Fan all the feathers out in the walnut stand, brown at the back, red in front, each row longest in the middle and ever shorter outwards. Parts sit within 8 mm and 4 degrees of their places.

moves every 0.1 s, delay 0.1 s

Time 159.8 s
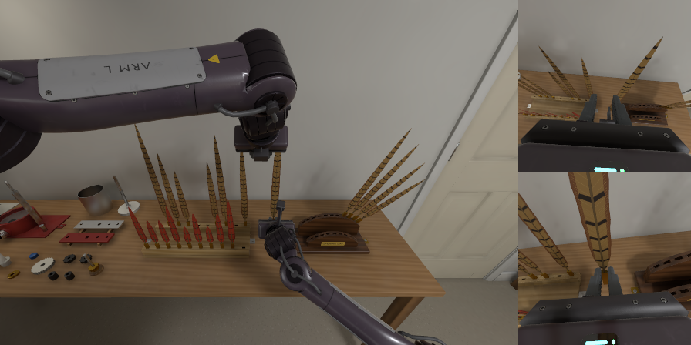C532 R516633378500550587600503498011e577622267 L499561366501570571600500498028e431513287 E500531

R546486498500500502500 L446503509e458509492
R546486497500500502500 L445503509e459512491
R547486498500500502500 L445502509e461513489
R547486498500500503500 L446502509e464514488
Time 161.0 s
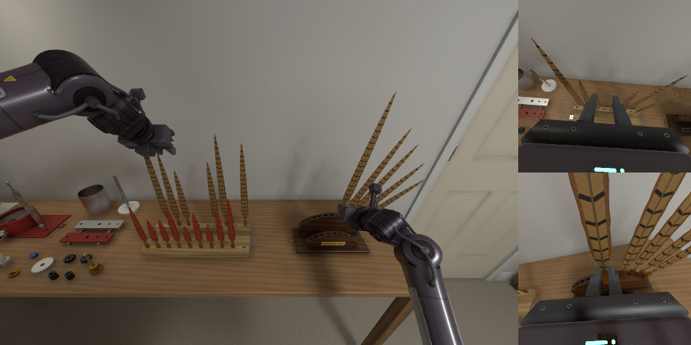C532 R576620378495550586599514498011e578629252 L429565381501571571600500498028e387528271 E500531

R503506516 L450502508e492509494
R499508510 L462501506
R499509503 L477500503
L491499500
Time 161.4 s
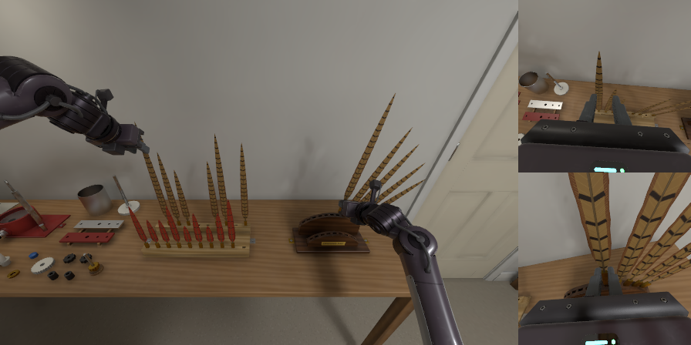C532 R579623385495551586599514498011e580627256 L407567385501571571600500498028e383533267 E500531

hold
L501499499
R500500499 L501499499
hold
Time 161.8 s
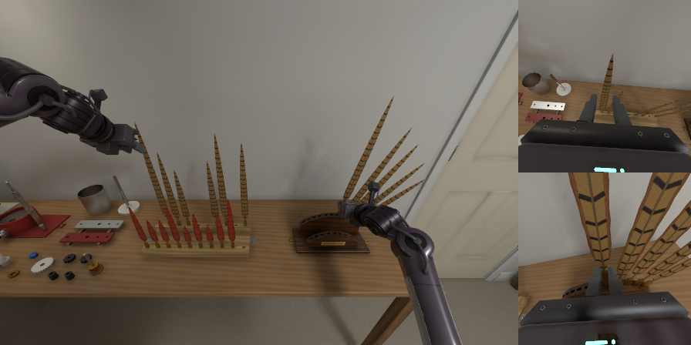C532 R578624385495550586599514498011e579627256 L405566386501571571600500498028e382533267 E500531

hold
hold
R501500499 L502498498
hold
hold
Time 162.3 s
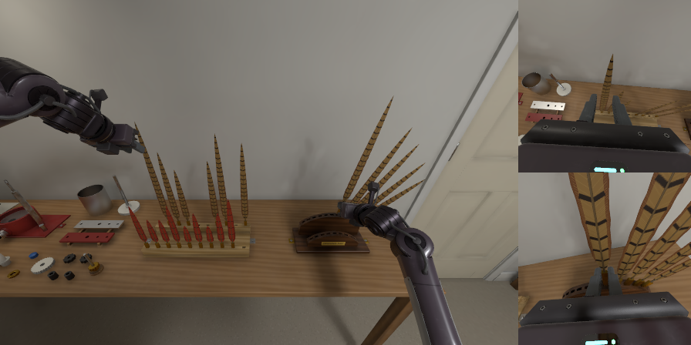C532 R578624385495550586599514498011e580627255 L406566386501571571600500499028e383533267 E500531

L501499499
hold
L501501502
R500500499 L501503507
R500502499 L501505513
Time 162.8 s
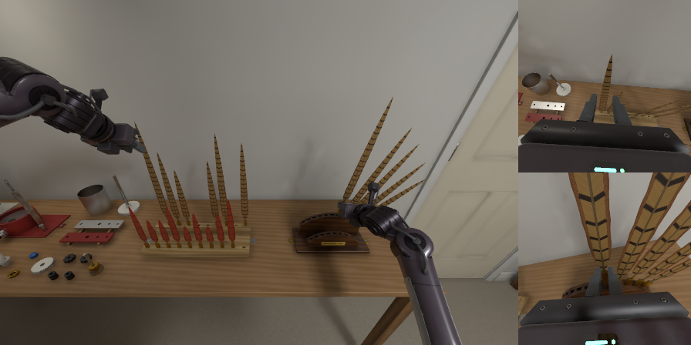C532 R578624385495550586599514498011e580627256 L406567386501571571600500499028e383533267 E500531

R500504499 L501507517
R500505499 L500507517
R500505499 L500505514
R500504498 L501503509
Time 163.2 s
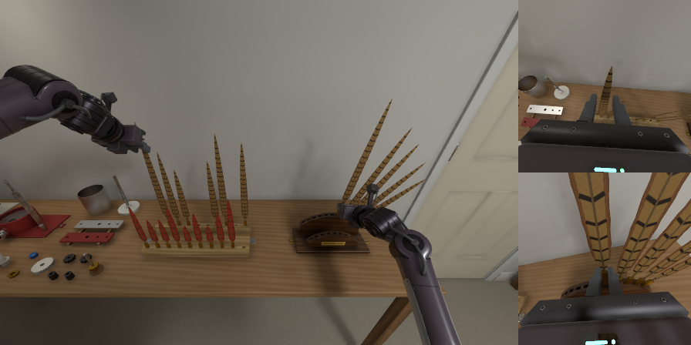C532 R578626385495551586599514498011e580627255 L406570393501571570600500499028e386533272 E500531

L501501503
hold
L500498498
hold
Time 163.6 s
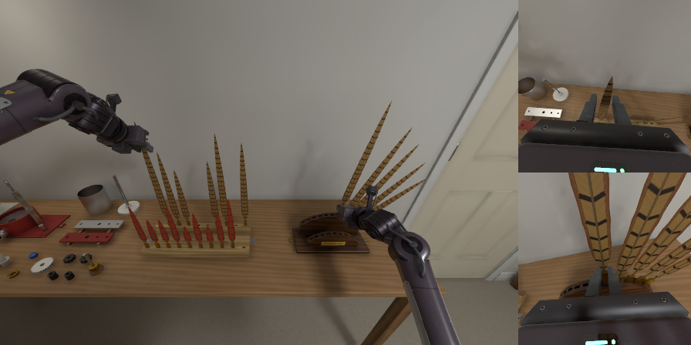C532 R578627385495550586599514498011e580628254 L406571396501571571600500498028e388533275 E500531

hold
R500504499 L501499499500500500484
R499508499
R499510499
R499509499 L500499498
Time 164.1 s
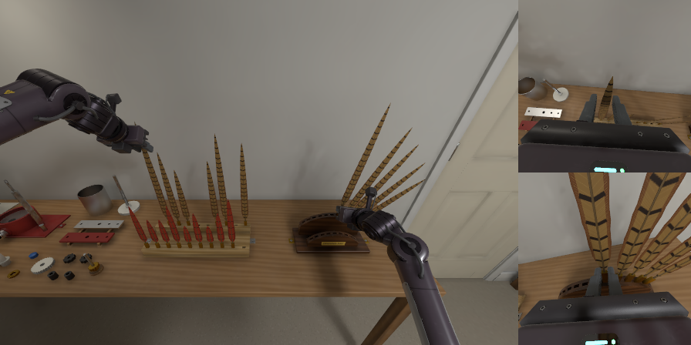C532 R578629385495550586599514498011e580628253 L406571396501571571600500498028e388533275 E500531

R499506499
R499503499500499500510
R500502498500499500504
hold
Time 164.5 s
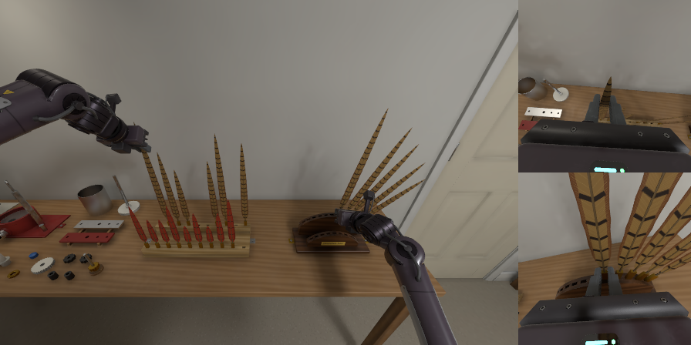C532 R577632385494550586599514498011e580628252 L406571396501571571600500498016e388533275 E500531

R500502499
R501500498 L501498499
R501497492e496502497 L501492499
R501495484 L501483498
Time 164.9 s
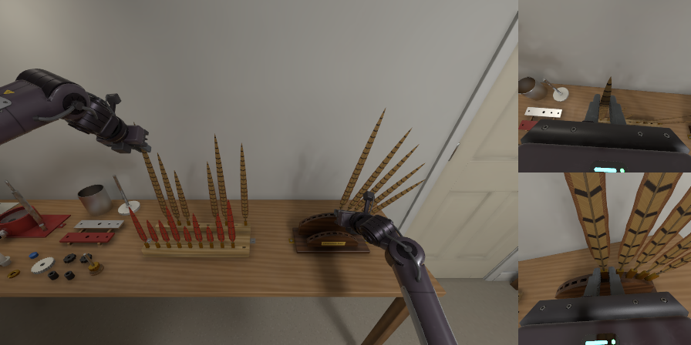C532 R577632385494550586599514499015e580628251 L406571396501571571600500498016e388533275 E500531

R497494477 L501474496e509488503
R492494474500500500511 L501471494e509486501
R483496480500500499500 L501476484
R476500488 L502484473
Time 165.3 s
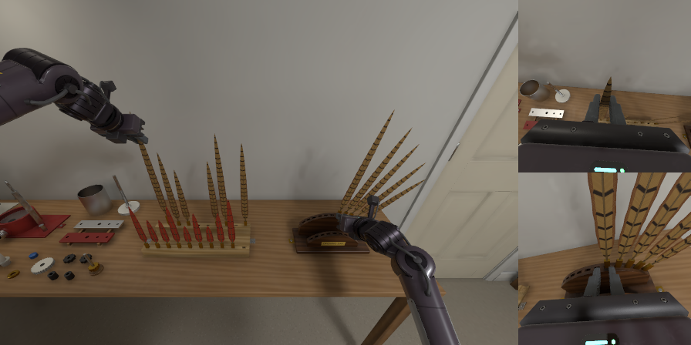C532 R575631376494550586599514499015e579630245 L406561395501571571600500498016e390529274 E500531

R471501493500500498500 L510491471
R468502493500500498500e496502496 L521495476
R468502493501500498500e497502497 L536498485
R468502493e500500499 L549499492
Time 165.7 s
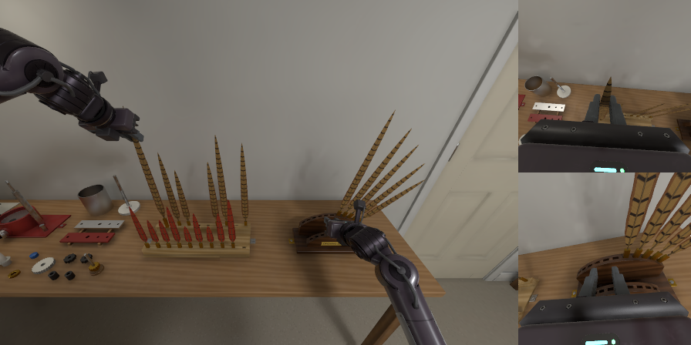C532 R563631373496551586599511499026e579632241 L411557385501571571600500499016e386528268 E500531

R468502494500500498500e503499503 L554498495500500500500
R468502494500500498500 L554498495
R467502493500500498500e513493511 L553498494e522487515
R467501492501500498500e515491515 L552499494e525486516
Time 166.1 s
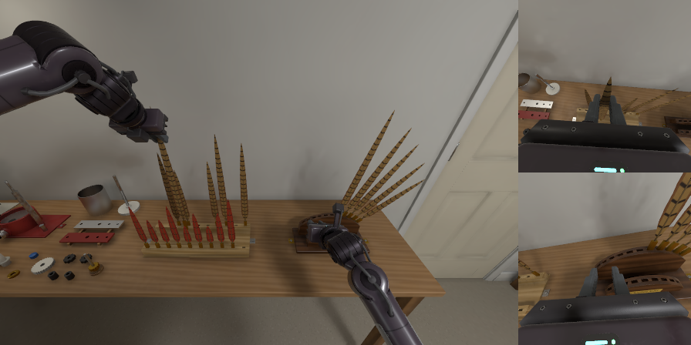C532 R548632371497550586600508499026e579631241 L432556382501571571600500499016e391524273 E500531

R468501493e512491519 L553498494e527488517
R468502493500500499500e510489524 L553499495e530489518
R468501494500500498500 L552498495e532489517
R467502493500500498500 L552498495e535490516
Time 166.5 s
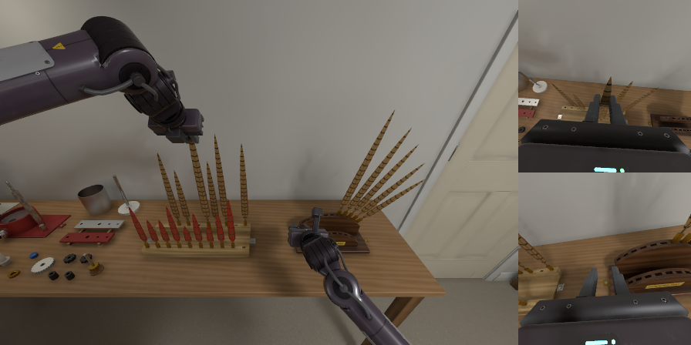C532 R534633368498550587600506499026e586627249 L455556380501571571600500499016e403519279 E500531

R466501492500500498500e497489529 L552498494e537491515
R466501492500500498500e497486532 L552498494e539493514
R468501493500500498500e492487530 L552498495e541494513
R468502494e489488529 L552499495e543496511
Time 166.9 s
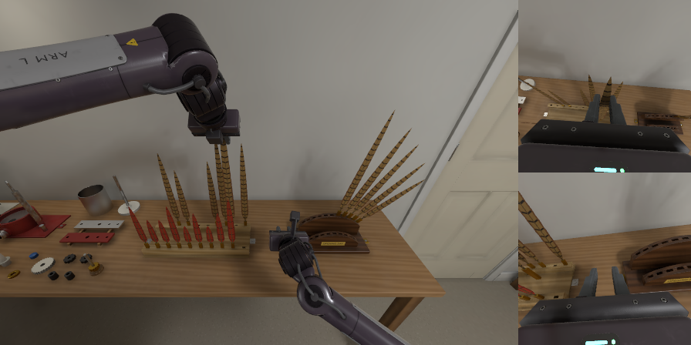C532 R519634366500550587600503498026e586622262 L478556377501571571600500499016e418514285 E500531

R472502497500500499500 L550498494e544497509
R479502501501500499500 L546498494e542499506
R486503509 L535499495
R492505518500499499500 L522499497
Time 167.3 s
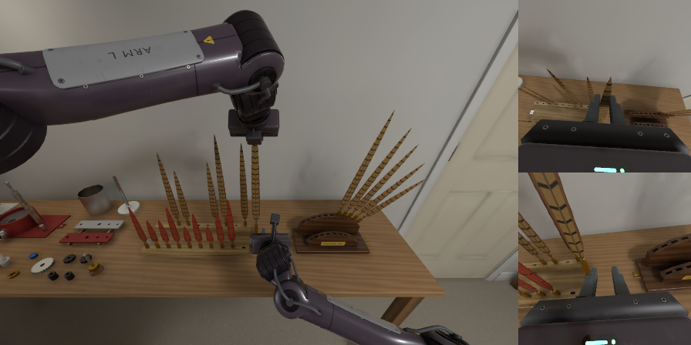C532 R508635365501550587600501498026e581617272 L500555375501571571600500499016e437512287 E500531

R495505519 L510499498
R498504515
R499502508
R499499501
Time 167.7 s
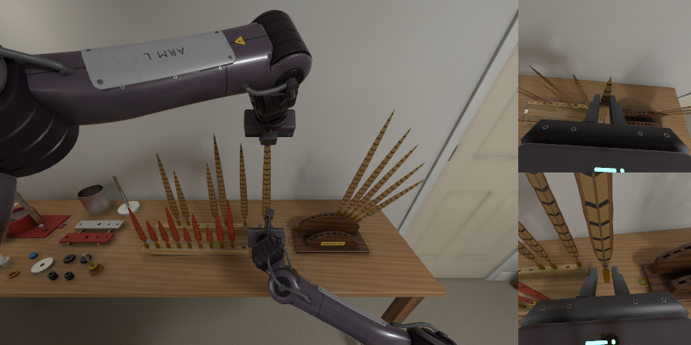C532 R506638373501550587600500499026e575619273 L506556375501571571600500499016e442512288 E500531

hold
hold
hold
L499499499
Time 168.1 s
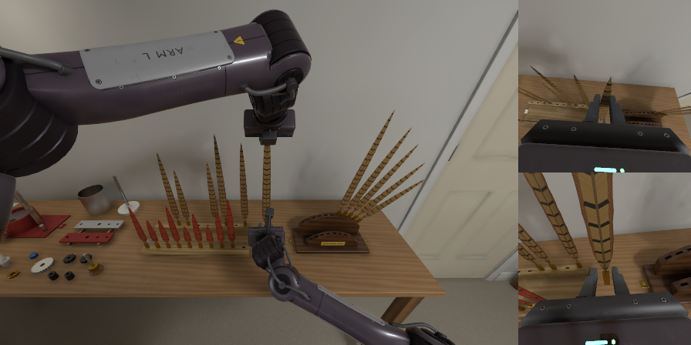C532 R506638374501550587600500499026e575619273 L506555375501571571600500499016e442512288 E500531

L498499499
L498499499
L498499499
hold
hold
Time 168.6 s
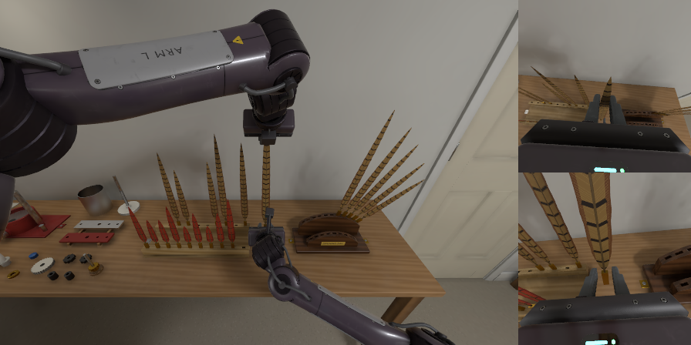C532 R506638374501550587600500499026e575619273 L505555375501571571600500499016e442512288 E500531

hold
R500499499500500500481
hold
hold
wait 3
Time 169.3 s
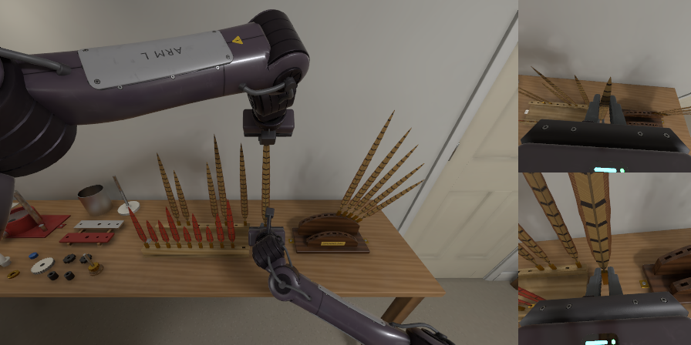C532 R506638374501550587600500499011e575619273 L505555375501571571600500499016e442513288 E500531

L499500499500500500512
hold
R499499499500501500504
hold
R499499499500500500500
L500499498
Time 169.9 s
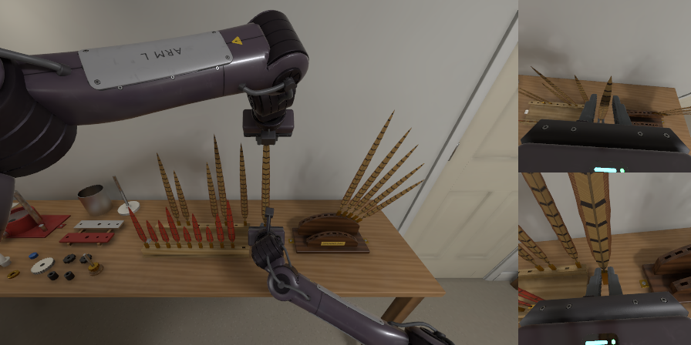C532 R506638374502550587600500498011e575619273 L505556375501571571600500499028e442513288 E500531

R500498502 L500498496
R501496508 L500498492e499496497
R507494510 L499498486e497494495
R517492507 L498498479e493494494
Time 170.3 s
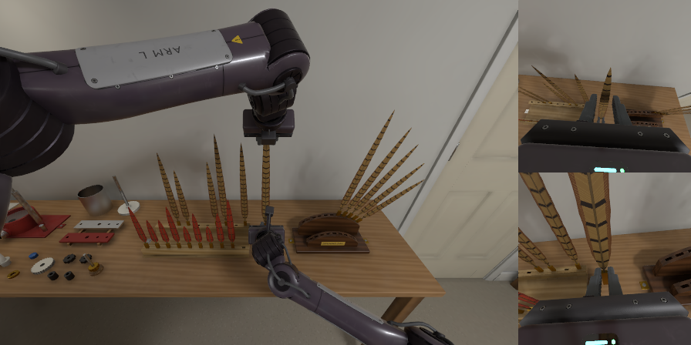C532 R506637376501550587600500499011e574619273 L505555374501571571600500499028e441512287 E500531

R530490503 L496499478
R541486500 L492502485
R547486498e520508475 L484505496
R549486498e516509473 L476510507
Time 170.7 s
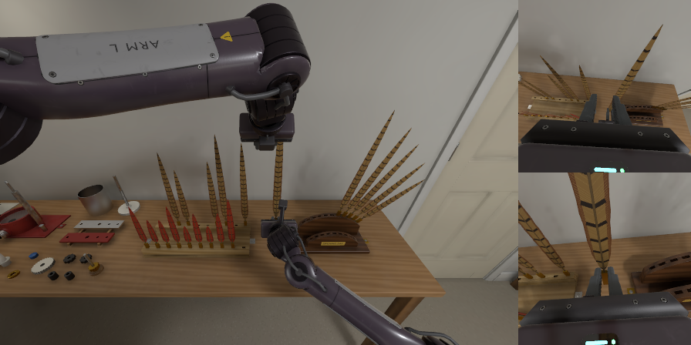C532 R518633378501550587600500499011e581620268 L503555366501571571600500499028e437509285 E500531

R548486498e512508474 L470513513
R548485498 L466515515
R548485498 L465515515
R549484498e498508483 L465515515
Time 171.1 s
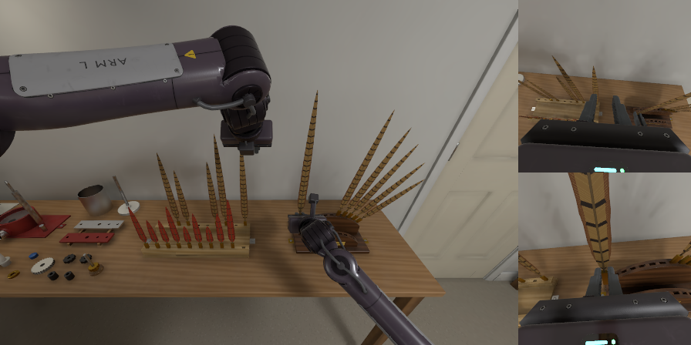C532 R540627377501550587600500499011e587623256 L492561371501571571600500499028e427513286 E500531

R549486500499500500500 L466514515
R548487503 L465514515e479511500
R543490508 L466514515e481510499
R532494513 L469513514
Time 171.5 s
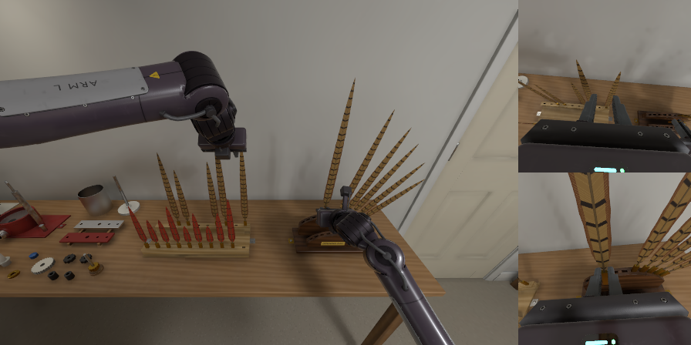C532 R561621377501551586600500499011e586626250 L477568379501571571600500499028e416518287 E500531

R519498517500501500500 L475511511
R508503518 L483507507
R502507514 L491503503
R500508506 L497500500
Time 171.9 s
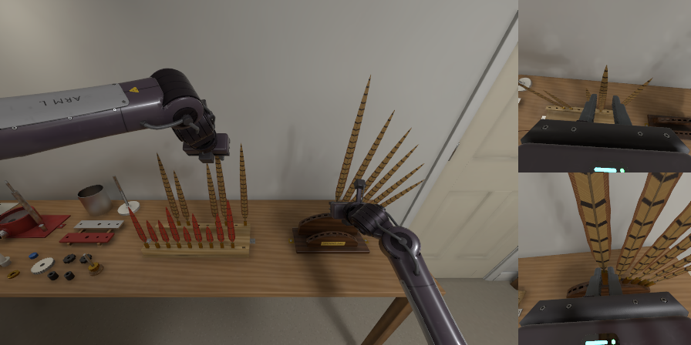C532 R571621384501551586600500498011e586625255 L466573384501571571600500499028e410522286 E500531

R500506500
R499503498
hold
hold
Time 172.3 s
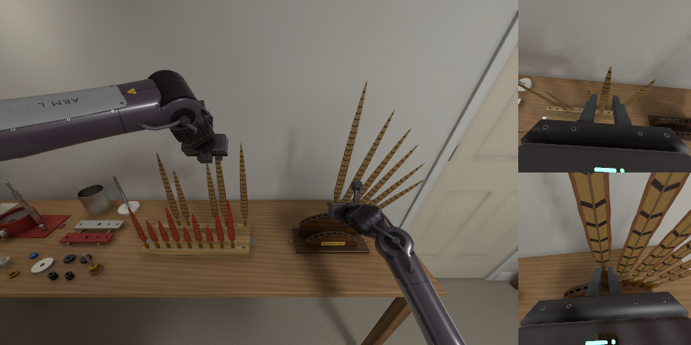C532 R571624386501551586600500498011e586624255 L465573385501571571600500499028e409522286 E500531

hold
R500499499
hold
L500499498
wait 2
R499500498 L499502504
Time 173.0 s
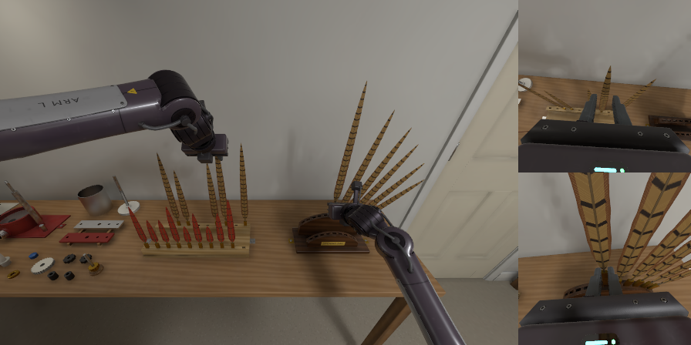C532 R571624386501551586600500498011e586624255 L465573385501571571600500499028e409522286 E500531

R499501498 L499504510
R499502498 L500507516
R499504499e497501500 L500508518
R499505499e497501500 L500507516
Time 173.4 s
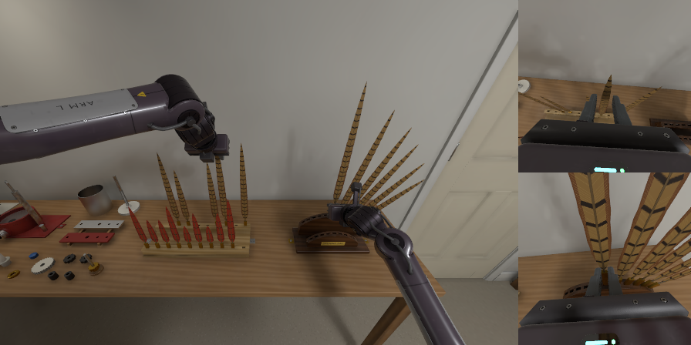C532 R571625386501551586600500498011e587624255 L466575390501571571600500499028e411524288 E500531

R500505499e499501500 L499505512
R500503498 L499502506
hold
R499499499 L500499498
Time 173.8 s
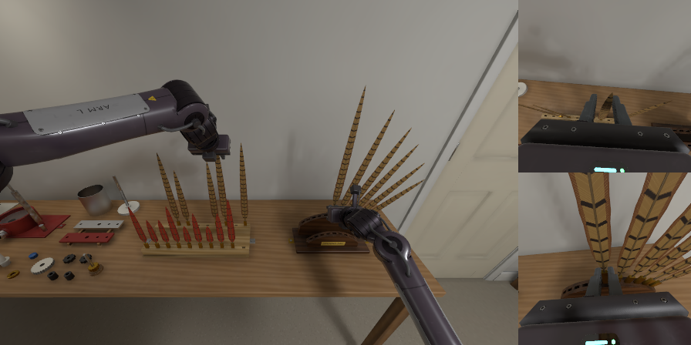C532 R571627385501551586600500498011e586625253 L465577395501571571600500499028e414525291 E500531

hold
L500499498500500500484
R500503499
R500508499 L499499499
